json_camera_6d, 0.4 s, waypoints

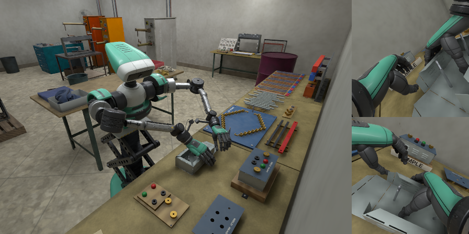R 154 221 1052, 30 76 58, 77 16 -61, 96, tips 15 -13 123, 21 106 124, 4 106 125, -13 107 122, -28 103 103. L 241 174 1061, 7 99 -14, -22 15 96, 50, tips 15 -14 125, 21 -79 126, 4 -80 126, -12 -79 122, -28 -82 109. Base. Camera 721, -1 -88 -48
{"right": {"position": [0.154, 0.221, 1.052], "rotation": [0.557, -0.630, 0.540, 0.774, 0.159, -0.613], "gripper": 0.096, "thumb": [0.015, -0.013, 0.123], "index": [0.021, 0.106, 0.124], "middle": [0.004, 0.106, 0.125], "ring": [-0.013, 0.107, 0.122], "little": [-0.028, 0.103, 0.103]}, "left": {"position": [0.241, 0.174, 1.061], "rotation": [-0.974, 0.042, -0.225, -0.216, 0.151, 0.965], "gripper": 0.050, "thumb": [0.015, -0.014, 0.125], "index": [0.021, -0.079, 0.126], "middle": [0.004, -0.080, 0.126], "ring": [-0.012, -0.079, 0.122], "little": [-0.028, -0.082, 0.109]}, "base": [0.000, 0.000, 0.000]}

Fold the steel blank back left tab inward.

{"right": {"position": [0.156, 0.236, 1.055], "rotation": [0.551, -0.623, 0.555, 0.768, 0.121, -0.628], "gripper": 0.089, "thumb": [0.006, 0.008, 0.126], "index": [0.021, 0.106, 0.124], "middle": [0.004, 0.106, 0.125], "ring": [-0.013, 0.107, 0.122], "little": [-0.028, 0.105, 0.102]}, "left": {"position": [0.228, 0.182, 1.057], "rotation": [-0.976, 0.032, -0.217, -0.210, 0.144, 0.967], "gripper": 0.050, "thumb": [0.015, -0.014, 0.125], "index": [0.021, -0.079, 0.125], "middle": [0.004, -0.079, 0.126], "ring": [-0.012, -0.079, 0.122], "little": [-0.028, -0.081, 0.109]}, "base": [0.000, 0.000, 0.000]}
